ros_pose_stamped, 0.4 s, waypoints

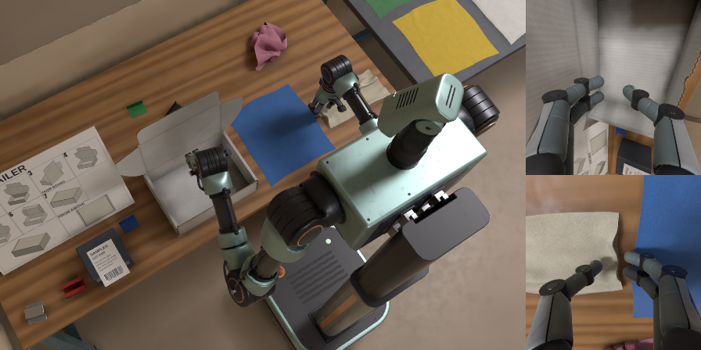R 441 -189 830, 0 0 -100, 0 100 0, 28, tips 0 -23 145, 12 22 146, -12 20 147. L 418 289 948, 34 0 -94, -94 1 -34, 24, tips 0 21 146, 12 -20 147, -12 -20 147. Base. Camera -160 546 2476, 28 -25 -93, -54 -84 6
right_pose: {position: {x: 0.4415, y: -0.1889, z: 0.8299}, orientation: {x: -0.002, y: 1.000, z: 0.001, w: 0.001}}
right_gripper: {position: 0.0276}
right_thumb: {thumb_x: 0.0000, thumb_y: -0.0234, thumb_z: 0.1453}
right_index: {index_x: 0.0115, index_y: 0.0222, index_z: 0.1464}
right_middle: {middle_x: -0.0115, middle_y: 0.0203, middle_z: 0.1466}
left_pose: {position: {x: 0.4178, y: 0.2886, z: 0.9480}, orientation: {x: -0.694, y: 0.699, z: -0.122, w: 0.123}}
left_gripper: {position: 0.0242}
left_thumb: {thumb_x: 0.0000, thumb_y: 0.0212, thumb_z: 0.1457}
left_index: {index_x: 0.0115, index_y: -0.0201, index_z: 0.1467}
left_middle: {middle_x: -0.0115, middle_y: -0.0200, middle_z: 0.1469}
base: {forward: 0.0000, left: 0.0000, turn_left: 0.000}

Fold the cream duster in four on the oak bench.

right_pose: {position: {x: 0.4419, y: -0.1917, z: 0.8403}, orientation: {x: -0.007, y: 1.000, z: 0.005, w: -0.001}}
right_gripper: {position: 0.0290}
right_thumb: {thumb_x: 0.0000, thumb_y: -0.0241, thumb_z: 0.1451}
right_index: {index_x: 0.0115, index_y: 0.0225, index_z: 0.1463}
right_middle: {middle_x: -0.0115, middle_y: 0.0224, middle_z: 0.1468}
left_pose: {position: {x: 0.4182, y: 0.2882, z: 0.9484}, orientation: {x: -0.694, y: 0.699, z: -0.122, w: 0.121}}
left_gripper: {position: 0.0241}
left_thumb: {thumb_x: 0.0000, thumb_y: 0.0212, thumb_z: 0.1458}
left_index: {index_x: 0.0115, index_y: -0.0200, index_z: 0.1468}
left_middle: {middle_x: -0.0115, middle_y: -0.0199, middle_z: 0.1469}
base: {forward: 0.0004, left: -0.0005, turn_left: 0.000}
